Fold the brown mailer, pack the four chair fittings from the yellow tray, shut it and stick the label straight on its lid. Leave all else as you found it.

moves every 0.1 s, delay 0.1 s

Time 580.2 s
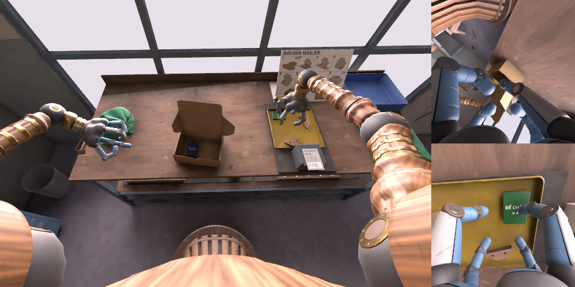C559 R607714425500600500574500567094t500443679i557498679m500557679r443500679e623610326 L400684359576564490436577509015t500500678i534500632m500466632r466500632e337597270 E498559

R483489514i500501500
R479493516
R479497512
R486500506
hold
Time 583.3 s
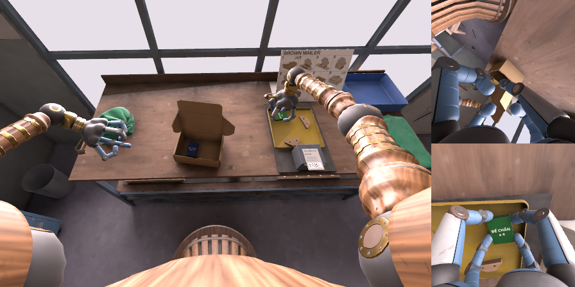C559 R596718432500600501573500569067t500457676i535500674m505543677r453497677e608611334 L400684359576564490436577509015t500500678i534500632m500466632r466500632e337597270 E498559

Rm489488495
Rr517506494
Rm487488496
Rr517507494
Rm487488496
Ri500498500m487487495r517508494
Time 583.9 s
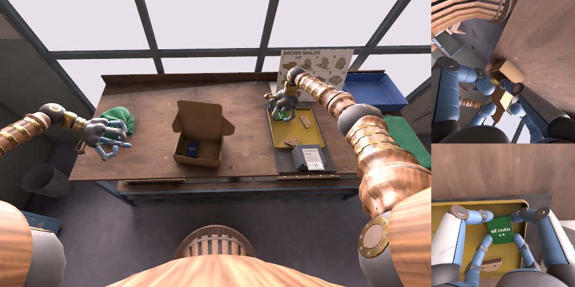C559 R597718432500600500573500569067t500457676i537499674m503544677r453497677e608611334 L400684359576564490436577509015t500500678i534500632m500466632r466500632e337597270 E498559

Rt500504499m487487495
R501495498i500498501m486487495
R500476498r517509494e508488503
R500457497e520479499
R496453488500498500500t500503499m488487495r517510494e527481493
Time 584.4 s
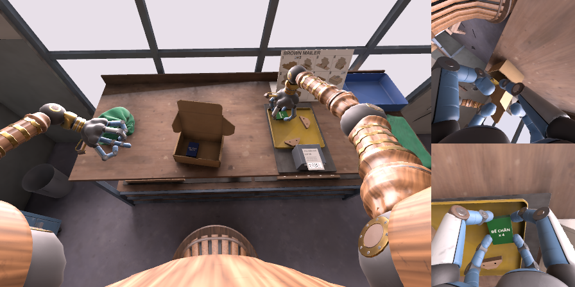C559 R596712432501600501573499569067t500457676i538498676m502544677r452497677e615607332 L400684359576564490436577509015t500500678i534500632m500466632r466500632e337597270 E498559

R490460475499495501500e530487486
R484474464499492501500
R479486456499490501500r517510494
R477493452499489501500t500502499i500499500r518511494e523504478
R477494451499490500500e520502480
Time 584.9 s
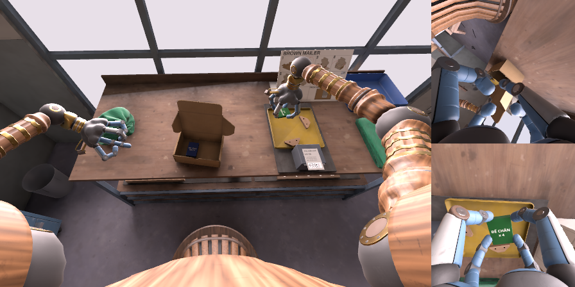C559 R588696415500600501563499578067t500458676i538498676m502544677r451498677e633604320 L400684359576564490437577509015t500500678i534500632m500466632r466500632e337598270 E498559

R477494451499490500500e516503482
R477494451498489501500e514503483
R477495452498489501500r518511494e512503485
R477495452498489501500i500499500e510503486
R477494451499489501500m489487495e509502487
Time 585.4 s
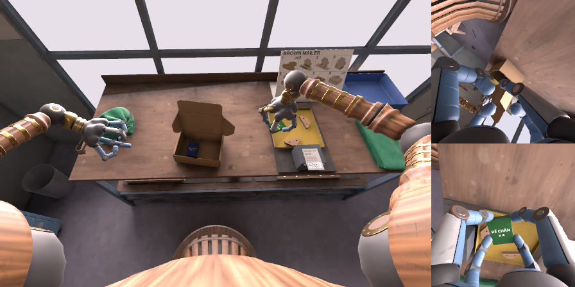C559 R577693392501600502548498588067t500458676i538498676m502545677r451498677e641605311 L400684359576564490436577509015t500500678i534500632m500466632r466500632e337598271 E498559

R477494451499490500500e508501489
R477495451498490500500i501499500m489486495e506501491
R477495452498489501500e505501492
R477494452499489501500e504500494
R477494452499489500500t500501500
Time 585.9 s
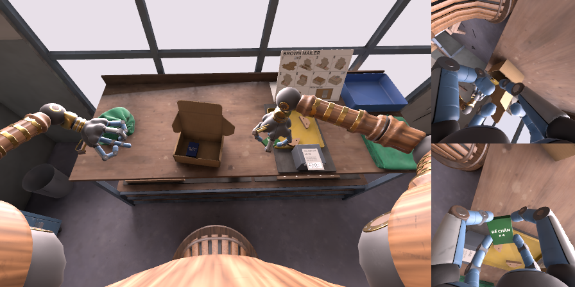C559 R562690363500600501527499596067t500458676i539497676m502545677r452498677e647606303 L400684360576564490436577509015t500500678i534500632m500466632r466500632e337598271 E498559

R475494454499488500500i499500500
R472495458499486500500
R471496468499483500500i500501500
R470497479499482500500e484498524
R470498489499482500500e480496528
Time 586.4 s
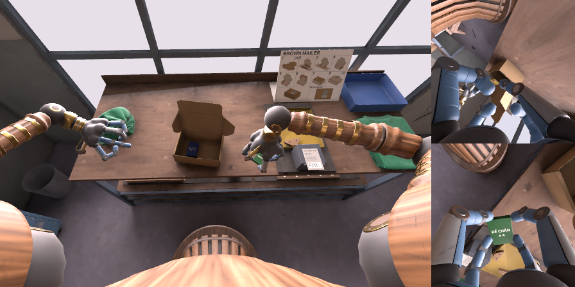C559 R547688343500600501500499600068t500458676i539498676m502545677r452498677e643606308 L400684360576564490436577509015t500500678i534500632m500466632r466500632e337598271 E498559

R470498495499481500500t499500500i492502497m491486495e478496529
R471498497499481501500e477496528
R472498498499482501500i498500499m490486495
R471498500500482500500t499501499i502498500m489484494
R468499501500482500500t499501499
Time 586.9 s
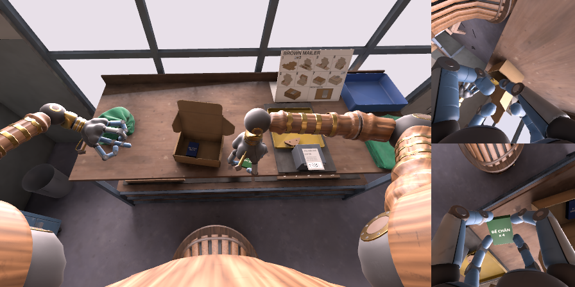C559 R530687341501600500465500594068t500457676i536500675m502545677r452499677e630604323 L401684360576564490436577509015t500500678i534500632m500466632r466500632e337597271 E498559

R461501505500482501500i501498500m489486495
R456502510500484501500t499501500i499499500e458499530
R454503515500490501500e454501528
R454504520501496501500e454504523
R455505522501499501500e453505520
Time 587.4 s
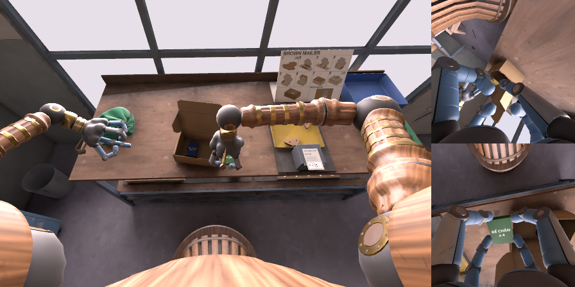C559 R507688347501600500441501581068t500457676i537499675m502545677r452499677e607605339 L401684360576564490436577509015t500500678i534500632m500466632r466500632e338597271 E498559

R459505521t499500500
R476503513t499500500i499499499
R494500504t499500500
hold
hold
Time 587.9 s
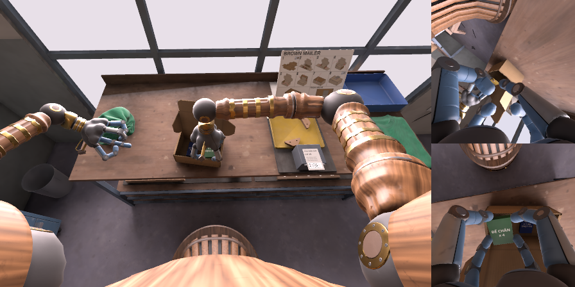C559 R493690354500600500441500580068t500457676i537498675m502545677r452499677e596606343 L401684359576564490436577509015t500500678i534500632m500466632r466500632e338597270 E498559

R501500499
Rt499500500
Rt499500500
R500500500t499500500
hold
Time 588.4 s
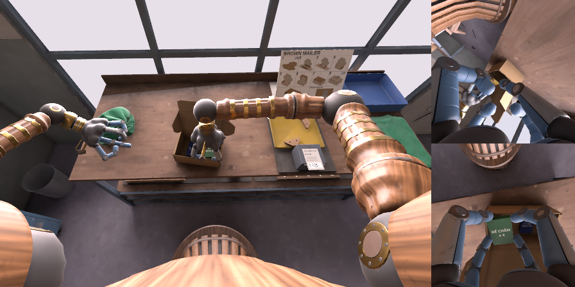C559 R493690354500600500441500581068t500457676i537498674m502545677r452499677e596606343 L401684359576564490436577509015t500500678i534500632m500466632r466500632e338598271 E498559

hold
hold
R498508513500500498500
R494518527499500496500
R492524529499499495500
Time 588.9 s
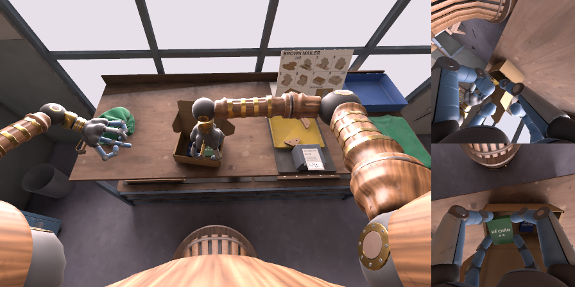C559 R491695361503600499441502581068t500457676i537498674m502545677r452499677e591607344 L401684360576564490436577509015t500500678i534500632m500466632r466500632e337598271 E498559

R494527525500499496500e474504505
R498531517501500498500t499500500e481508501
R501535511t499500500e487513497
R502537508t499500500e489515495
R503535508t499500500r517511494
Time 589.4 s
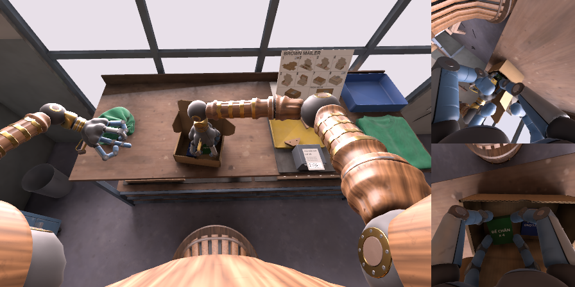C559 R490713370507600498441506580068t500457676i537498674m502545677r452499677e581612344 L401684359576564490436577509015t500500678i534500632m500466632r466500632e338597270 E498559

R502523506t499500500
R501512501t500504498i495502498m498487495r516501495
R501507499
R501506498m497487496r516502495
R501503499i497499500m494489497
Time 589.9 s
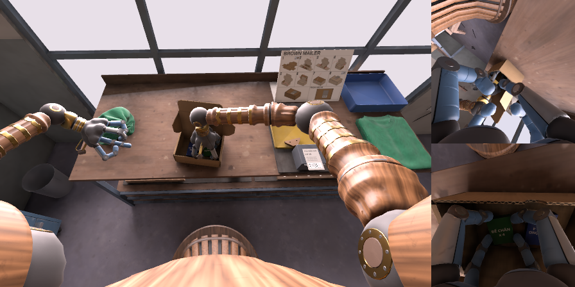C559 R490722372507600499441505580067t500457676i535500674m505543676r453497677e579616342 L401684359576564490436577509015t500500678i534500632m500466632r466500632e338597270 E498559

R501501499t500505499i498498500m493489497r514504496
Rm492490497
R501500499i498498499
Rt500504499m496492498r511503497
Rt500501499i499500500m498497499r504501499
Rt500499500i501500500m500501500r499500500
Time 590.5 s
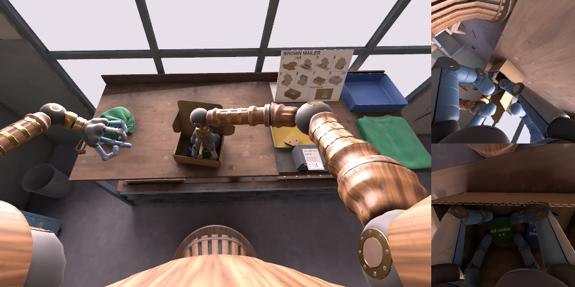C559 R490722372507600500440504580067t500456677i535499674m505542676r453497677e579616342 L401684359576564490436577509015t500500678i534500632m500466632r466500632e338597271 E498559

Rt500499500i502500500r499500500
Rt500498500i503500500m499502500r499500500
Rt500498500i503500500m499503500r498501500
Rt500496500i504500501m499505501r496501500
Rt500498500m499506501
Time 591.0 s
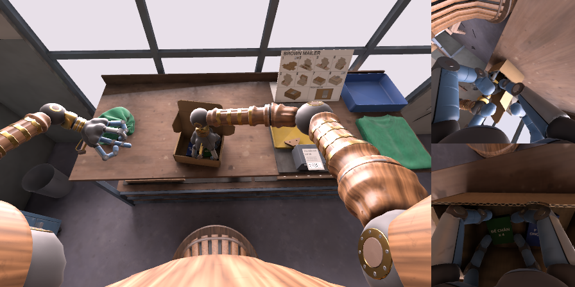C559 R490722372507600500440504580072t500453677i538500674m505544676r449497678e579617342 L401684359576564490436577509015t500500678i534500632m500466632r466500632e338597271 E498559

Rm500506501
Ri501500500m500506501r500500499
Rr502500500
Rm500505501r502500500
hold
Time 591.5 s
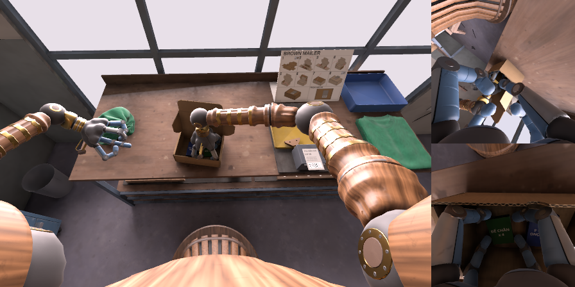C559 R490722372507600500440504580077t500451677i540500675m505548676r448497677e579616342 L401684359576564490436577509015t500500678i534500632m500466632r466500632e338597271 E498559

hold
Rm500504501
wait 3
R500484496
R500467493e505485507
R500460492t500498501i508500502m498502501r499501501e506481508
R500460492t500496502i511500503m497502502r498502501e505483507
